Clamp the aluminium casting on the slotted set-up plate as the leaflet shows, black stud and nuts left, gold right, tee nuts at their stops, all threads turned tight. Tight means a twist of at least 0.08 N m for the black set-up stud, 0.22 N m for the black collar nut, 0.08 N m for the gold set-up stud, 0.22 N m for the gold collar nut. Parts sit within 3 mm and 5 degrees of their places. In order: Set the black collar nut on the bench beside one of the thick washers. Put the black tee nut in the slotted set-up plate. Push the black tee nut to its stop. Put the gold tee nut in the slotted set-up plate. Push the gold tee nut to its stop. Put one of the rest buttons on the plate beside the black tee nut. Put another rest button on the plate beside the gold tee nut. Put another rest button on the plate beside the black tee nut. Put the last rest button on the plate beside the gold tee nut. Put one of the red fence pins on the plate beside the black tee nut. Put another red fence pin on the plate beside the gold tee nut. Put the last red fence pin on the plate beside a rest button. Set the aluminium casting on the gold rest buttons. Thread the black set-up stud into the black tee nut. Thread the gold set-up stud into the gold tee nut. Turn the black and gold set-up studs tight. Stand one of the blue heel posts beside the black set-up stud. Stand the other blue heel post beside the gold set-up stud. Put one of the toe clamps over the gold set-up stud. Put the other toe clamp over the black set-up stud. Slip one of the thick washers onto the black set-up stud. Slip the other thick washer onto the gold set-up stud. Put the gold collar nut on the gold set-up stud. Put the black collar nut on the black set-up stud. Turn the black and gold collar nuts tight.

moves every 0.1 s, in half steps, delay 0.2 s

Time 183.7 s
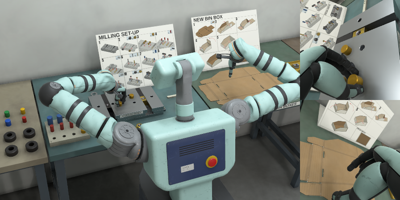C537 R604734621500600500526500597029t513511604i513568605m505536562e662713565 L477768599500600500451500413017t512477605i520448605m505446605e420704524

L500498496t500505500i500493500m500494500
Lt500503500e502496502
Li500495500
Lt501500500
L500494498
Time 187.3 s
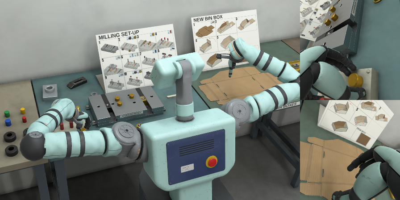C537 R604734621500600500526500597029t513511604i513568605m505536562e662713565 L440775558500600500451500413032t513483605i520438605m505438605e417714468

Lt500495500i500505500m500505500
Lt500496500i500505500m500505500
Lt500498500i500505500m500505500
Lt500501500i500505500m500501500
Lt500494498i500502499m500502499
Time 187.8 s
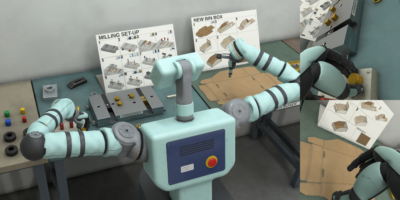C537 R604734621500600500526500597029t513511604i513568605m505536562e662713565 L440774558500600500451500413018t513476605i520446605m505445605e417714468

Lt501488497i499503499m500504498
Lt502483495i499504498m500506497
Lt501485496i499506498
Li499507498m500507498
hold
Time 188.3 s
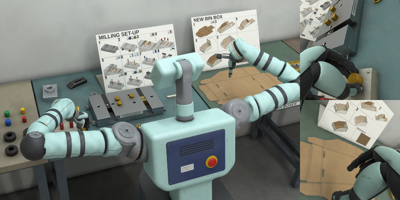C537 R604734621500600500526500597029t513511604i513568605m505536562e662713565 L440774558500600500451500413015t513475604i520447605m505447605e417714468

hold
hold
hold
Lt501490498i499505499m500505498
L502498500
Lt501490497
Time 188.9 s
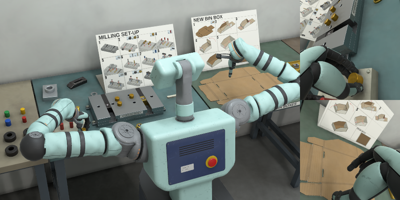C537 R604734621500600500526500597029t513511604i513568605m505536562e662713565 L440774558500600500451500413015t513474605i520447605m505447606e417714468

L502498500m500504498
hold
Lt502487496
L502494500t502485496i499505498m500505498
L502478500t502485495i499506498
L504456502m500506498
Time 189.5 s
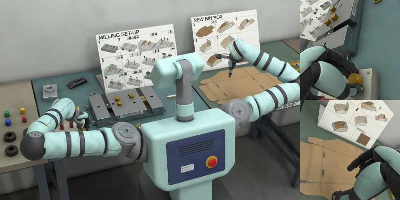C537 R604734621500600500526500597029t513511604i513568605m505536562e662713565 L440774558500600500451500413015t513475605i520448606m505447605e417714468

L519434513
L535424529
L556440546
L570462559
L579478569
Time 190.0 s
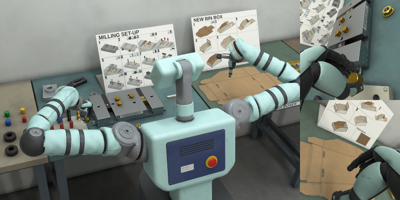C537 R604734621500600500526500597029t513511604i513568605m505536562e662713565 L445761563499600500451499413014t513474604i520447606m505447605e417713471

L583486569
L583488569e506468612
L583488569e518464613
L583486569e528466611
L581486569e536470607
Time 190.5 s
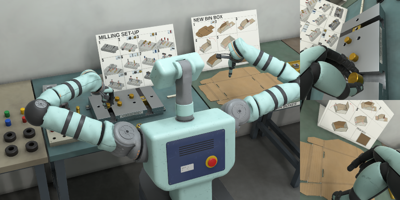C537 R604734621500600500526500597029t513511604i513568605m505536562e662713565 L467756582499600499451499413014t513474604i521447606m505447605e415704498

L577490567
L572496561
L566514555502500498500
L556530548
L531536529
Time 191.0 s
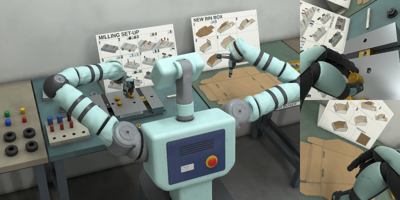C537 R604734621500600500526500597029t513511604i513568605m505536562e662713565 L488755600499600499451499413014t513474604i521447606m505447605e425697526

L508536508
L500524498
L498510496
hold
hold
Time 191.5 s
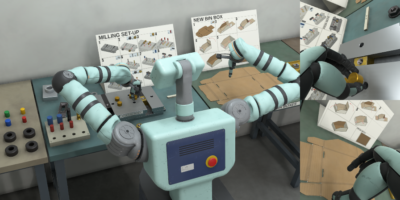C537 R604734621500600500526500597029t513511604i513568605m505536562e662713565 L494763606500600499451500413014t513474604i521447606m505447605e430700537

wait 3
Lt501487496i498508497
hold
L498496496
hold
hold
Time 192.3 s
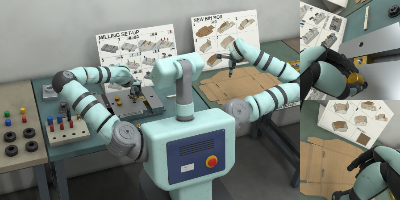C537 R604734621500600500526500597029t513511604i513568605m505536562e662713565 L494764606500600500451500413015t513474604i520447605m505447605e430700537

hold
L498504496e504496502
L496510494502500502500e504500504
L498512494
L498512496
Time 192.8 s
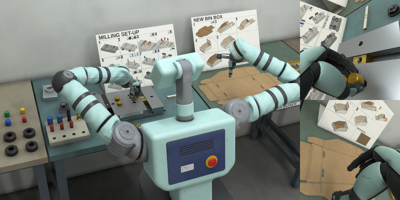C537 R604734621500600500526500597029t513511604i513568605m505536562e662714565 L493765605500600500451500413015t513474604i520447605m505447605e430699537

L500512496
L500510496
hold
hold
hold
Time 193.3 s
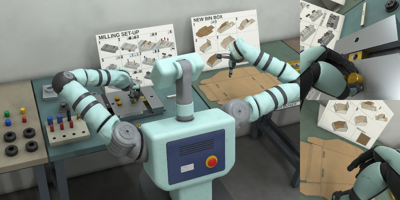C537 R604734621500600500526500597029t513511604i513568605m505536562e662714565 L493768605499600500451500413015t513474604i520447605m505447605e429701537

L500500498t500490498i499505499m500505498
Lt500497499i500502499m500502499
Lt500501500i500499500m500499500
Li500498500m500498500
Lt500501500i500498500m500498500
Lt500502500i500497500m500497500
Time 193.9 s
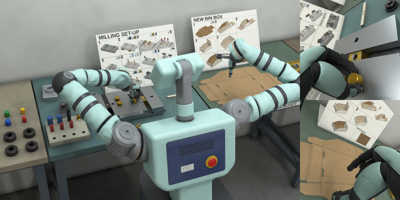C537 R604734621500600500526500597029t513511604i513568605m505536562e662714565 L493768605499600501451500413017t513476605i520446605m505446605e429701538

Lt500505500i500495500m500495500
Lt500506500
Lt500506500
hold
L498494496
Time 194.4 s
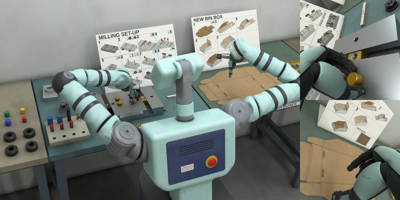C537 R604734621500600500526500597029t513511604i513568605m505536562e662714565 L493768605499600500451500413027t513481604i520441605m505440605e430701538

L498478496t500499500
L498458494
L485436483500498500500t500494499i500502499m500502499
L471428465500496500500t500498500i500501500m500501500
L452448444500496500500t500496500i500502500m500502500
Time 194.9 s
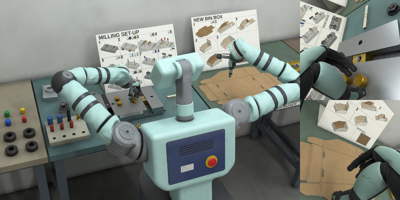C537 R604734621500600500526500597029t513511604i513568605m505536562e662714565 L493763604499600500452500412029t513482604i520440605m505440605e429699536

L435478426500494500500t500501500i500499500m500500501
L425496421500494500500t500501500
L421504423498494500500i500499500
L417508429498492500500
L411510435498492500500m500500499
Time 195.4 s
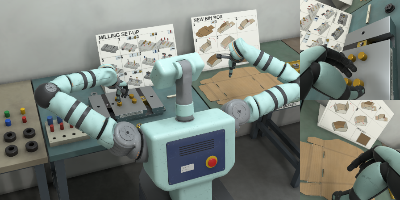C537 R604734621500600500526500597029t513511604i513568605m505536562e662714565 L477754588499600501456501410026t513480604i520441605m505441606e420698514

L406510444498494500500
L402508452498494500500
L398508458498492500500
L397508464498492502500
L397508470498494502500
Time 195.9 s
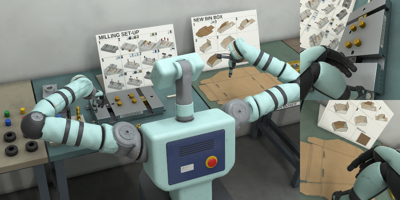C537 R604734621500600500526500597029t513511604i513568605m505536562e662714565 L452757572500600501462501408027t513480604i520441605m505441605e414708485

L401508474498494500500
L423506481
L451502488500496502500
L476500493
L492498496
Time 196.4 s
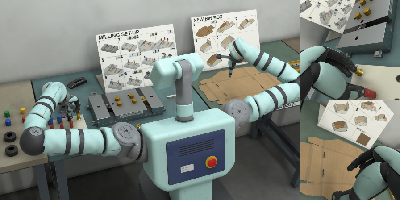C537 R604734621500600500526500597029t513511604i513568605m505536562e662714565 L428759566501600500466500406027t513480604i520441605m505441605e417713472

L498496498
hold
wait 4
L504498500
hold
hold
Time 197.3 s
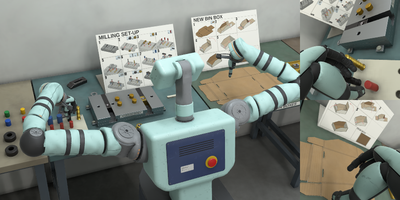C537 R604734621500600500526500597029t513511604i513568605m505536562e662714565 L426759565500600500467500405027t513480604i520441605m505441605e417713471

hold
L500508498
L502522498
L502532498
L502538498
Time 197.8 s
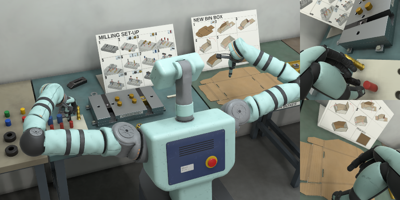C537 R604734621500600500526500597029t513511604i513568605m505536562e662714565 L426761565500600500467500405027t513480604i520441605m505441605e417713471

L502534498
L500526498
L500514498
L500502498500500500500
hold
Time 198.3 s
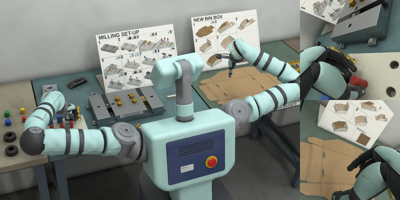C537 R604734621500600500526500597029t513511604i513568605m505536562e662714565 L426771565500600500467500405027t513480604i520441605m505441605e416713472

Lt500498500i500502500m500502500
L502496498t500496500i500504500m500504500
hold
Lt500496500i500504500m500504500
Lt500497500i500504500m500504500
Lt500497500i500504500m500504500
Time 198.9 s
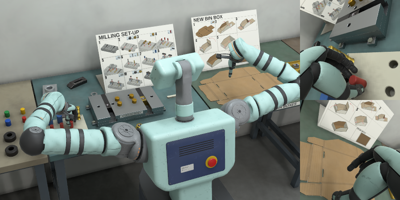C537 R604734621500600500526500597029t513511604i513568605m505536562e662714565 L426771565500600500467500405020t513477604i520444605m505444605e416713472

Lt500497500i500504500m500504500
Lt500496500i500504500m500504500
Lt500498500i500504500m500505500
Lt500501500i500504500m500499500
Li500505500
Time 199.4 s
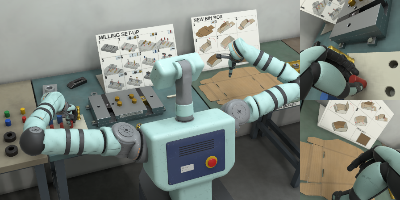C537 R604734621500600500526500597029t513511604i513568605m505536562e662714565 L426771565500600500467500405011t513474605i520450605m505449605e416713472

Lt500496499i499501500m500502499
Lt500490498i499502499m500506499
hold
Lt501490497i499503498m499505498
Lt501490497i499504498m499506497
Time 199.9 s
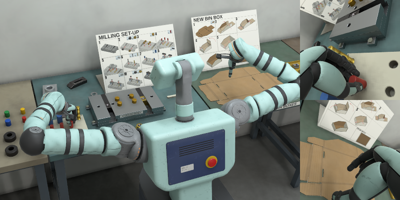C537 R604734621500600500526500597029t513511604i513568605m505536562e662714565 L426771565500600500467500405009t513473604i520452605m506450606e416713472

hold
hold
L500478498t500491497
L502458500
L516438511500492500500
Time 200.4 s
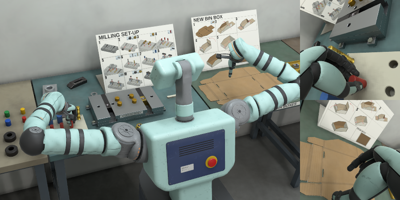C537 R604734621500600500526500597029t513511604i513568605m505536562e662714565 L426770565500600500467500405008t513472604i520452605m505450605e416713472

L531424525500482500500
L552436540500470500500t500489497
L568458553500462500500t500487496i499505498m500507497
L576474563500456498500
L581482565502454498500e496470604
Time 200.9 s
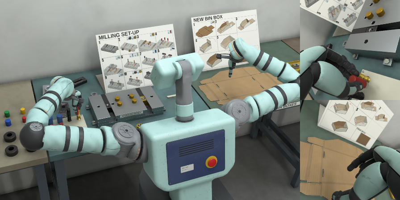C537 R604734621500600500526500597029t513511604i513568605m505536562e662714565 L434755572500600500484499401008t513472604i520452605m505450605e416711476

L581484565502452500500
L580484563502452500500
L576488559502456498500
L570494555502458498500
L564512550502462500500e554466608
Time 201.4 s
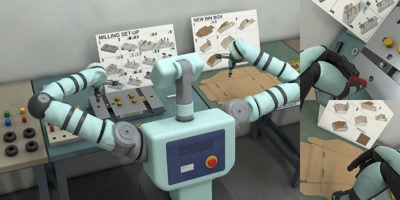C537 R604734621500600500526500597029t513511604i513568605m505536562e662713565 L455751591500600499526500404008t513472604i520452605m505450605e416702505

L554530542502468500500
L531534523500480500500
L510532506
L498520498t500489497i499503499
L498508496502500498500t499491497m500506497
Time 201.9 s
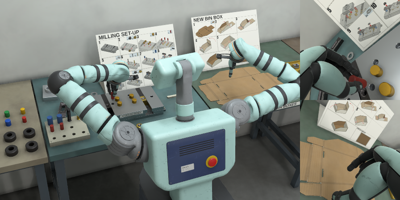C537 R605734621500600500526500597029t513511604i513568605m505536562e662714565 L469757602499600499552500414008t513472604i520452605m505450605e428696530

Li500502499
hold
hold
hold
hold
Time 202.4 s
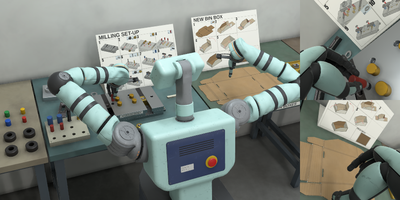C537 R604734621500600500526500597029t513511604i513568605m505536562e662714565 L469759602500600500552500414008t513472604i520452605m506450605e427697531

hold
L498498496t500490497i499503499m499507497
hold
L498496496
hold
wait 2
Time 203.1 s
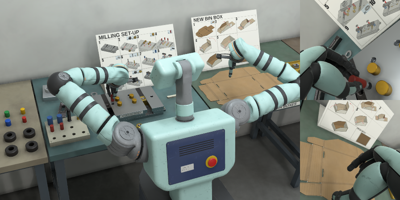C537 R604734621500600500526500597029t513511604i513568605m505536562e662714565 L468760601500600500552500414008t513472604i520452605m505450605e427697531

L500504498
L500512498
L500514498
L500512498
L500512498
L500510498
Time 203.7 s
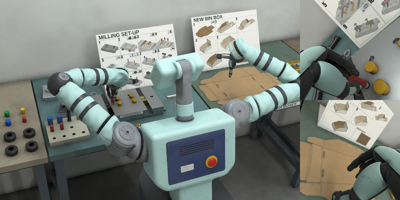C537 R604734621500600500526500597029t513511604i513568605m505536562e662714565 L468762602500600500552500414008t513472604i520452605m505450605e427698531

hold
hold
L500492498t500488496i499504499m500508496
L500484498
L500480498
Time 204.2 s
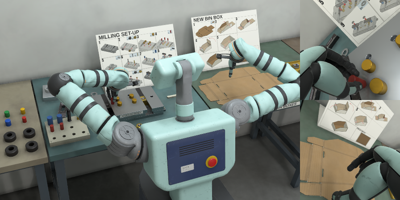C537 R605734621500600500526500597029t513511604i513568605m505536562e662714565 L469764602500600500552500414008t513472604i520452604m505450605e427699532

L500480496
L500486496
hold
hold
hold
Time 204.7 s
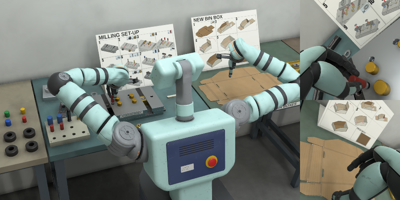C537 R604734621500600500526500597029t513511604i513568605m505536562e662714565 L469761602500600500552500414008t513472604i520452605m505450605e427698531

L498506498500500502500
L498514500
L498518500
L498516498
hold
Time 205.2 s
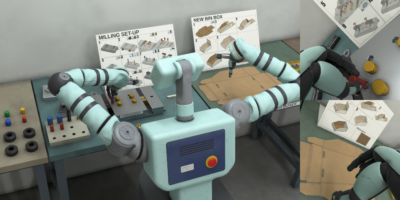C537 R604734621500600500526500597029t513511604i513568605m505536562e662714565 L468763602499600500552500414008t513472604i520452605m505450605e427699532

Lm500508496
Lt500487496
hold
L498498498
hold
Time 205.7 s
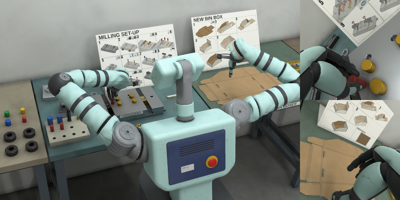C537 R605734621500600500526500597029t513511604i513568605m505536562e662714565 L468764602499600500552500414008t513473604i520453605m506451604e427699533

hold
hold
L500498498
hold
L498498498
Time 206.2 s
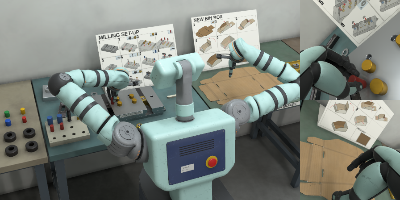C537 R605734621500600500526500597029t513511604i513568605m505536562e662714565 L468764602499600500552500414008t513473604i520453605m506451604e427699533

hold
hold
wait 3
L500498498
Lt500493498i500501500m499504498
Lt500499500i500501500m500501500
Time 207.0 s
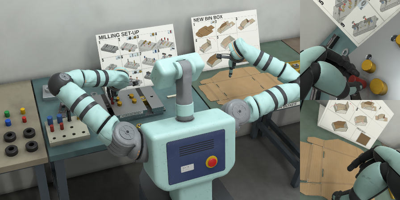C537 R604734621500600500526500597029t513511604i513568605m505536562e662714565 L468764602499600500552500414008t513473604i520453605m506451604e427699533

Lt500501500i500499500m500499500
Lt500502500i500498500m501499500
Lt500502500i500497500m500498500
Lt500502500i500497500m500497500
Lt500504500i500494500m500494500
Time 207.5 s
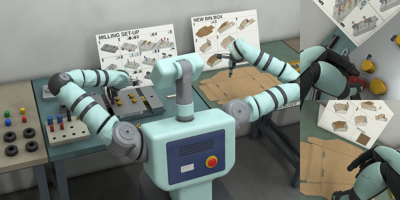C537 R604734621500600500526500597029t513511604i513568605m505536562e662714565 L468764602499600500552500414012t513475605i520451605m506450605e427699533

Li500494500m500495500
Lt500502500
hold
L498490498i500499500
L498474498
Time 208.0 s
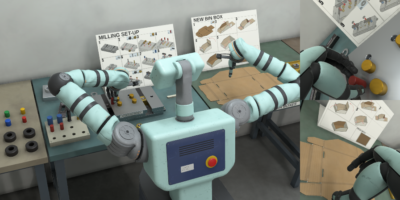C537 R604734621500600500526500597029t513511604i513568605m505536562e662714565 L468764602499600500552500414022t513479605i520444605m506444605e427699533

L494454490500504500500t500501500i500497500m500497500
L485432473500512500500
L470434451500522500500
R498496496500500500500 L455464428500534500500t500501500
R498496496 L443492414500544500500
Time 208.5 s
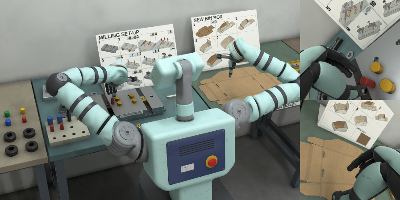C537 R605734621500600500526500597029t513511604i513568605m505536562e662714565 L467755600499600500548500412025t513480605i520442605m506441605e425696527

L435508412498548500500
L427516417498548500500
L419518425498550500500
L412516437498550500500
L406516448498548500500
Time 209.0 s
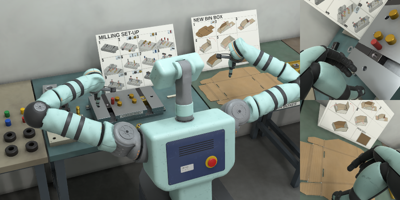C537 R604734621500600500526500597029t513511604i513568605m505536562e662714565 L451753579499600500510500401027t513480605i520441605m506440605e414706492

L402516456500548500500
L401516464500548502500
L413512471500540502500
L439508478500530502500
L465504485500518502500
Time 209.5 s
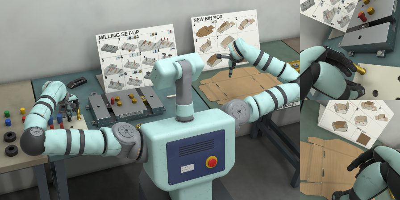C537 R604734621500600500526500597029t513511604i513568605m505536562e662714565 L426758565500600500465500406027t513480605i520441605m506440605e417712471

L484500493498508502500
L494498496498504502500
hold
hold
hold
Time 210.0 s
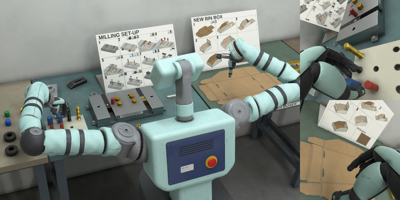C537 R604734621500600500526500597029t513511604i513568605m505536562e662714565 L416760562500600500451500413027t513480605i520441605m506440605e417712471

hold
L504496500
hold
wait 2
L502508498
L502522498500500498500
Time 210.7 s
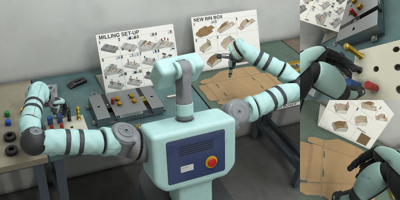C537 R604734621500600500526500597029t513511604i513568605m505536562e662714565 L416760562499600500451500413027t513480605i520441605m506440605e417712471

L502532498
L502538498
L502534498
L502526498
L500512498
